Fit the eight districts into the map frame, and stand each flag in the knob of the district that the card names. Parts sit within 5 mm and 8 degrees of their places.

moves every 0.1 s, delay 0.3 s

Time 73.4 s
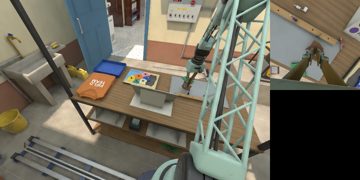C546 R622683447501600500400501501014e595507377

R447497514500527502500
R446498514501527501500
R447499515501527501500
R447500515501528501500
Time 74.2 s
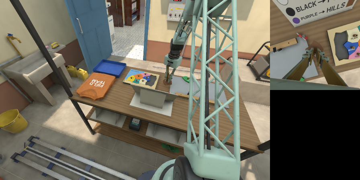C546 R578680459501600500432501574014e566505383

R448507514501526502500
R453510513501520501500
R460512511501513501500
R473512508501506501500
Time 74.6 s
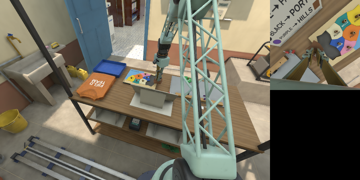C546 R556681466501600499466501594014e553508388

R485511504
R495507501
hold
R501499500501500501500
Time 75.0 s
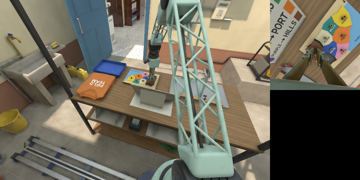C546 R541686470502600499482502598014e542514391

hold
hold
hold
hold
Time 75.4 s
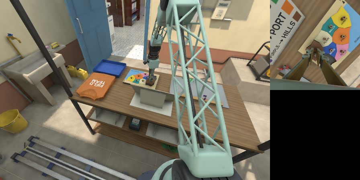C546 R540687470500600500482500598014e542514392

R499507500
R499513500
R500515500
R500510499
R500508499
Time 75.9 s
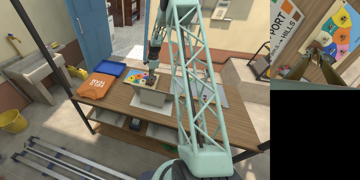C546 R540689470500600500482500598014e542515392

R500508500
R500506500
R500504500
hold
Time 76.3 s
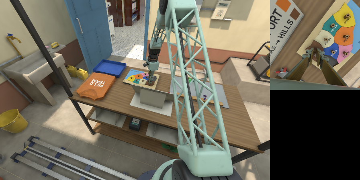C546 R540694470500600500482500598014e542518394

hold
R500502500500500500518
hold
hold
R500500500
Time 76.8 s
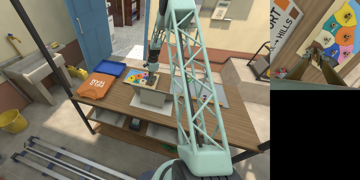C546 R540695470500600500482500598014e542519395

hold
hold
hold
hold
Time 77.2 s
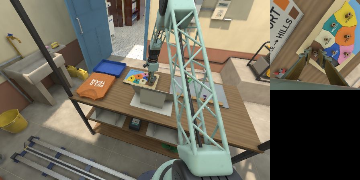C546 R540695470500600500482500598032e542520395

R500489500
R504478501
R520472504
R539476507
R552482509
R556486509
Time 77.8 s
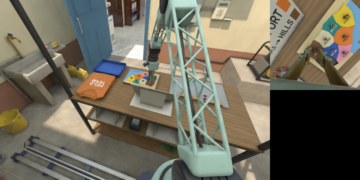C546 R541691470500600500482500598032e542517393

R557493510
R557496510
R557497510
R558498510
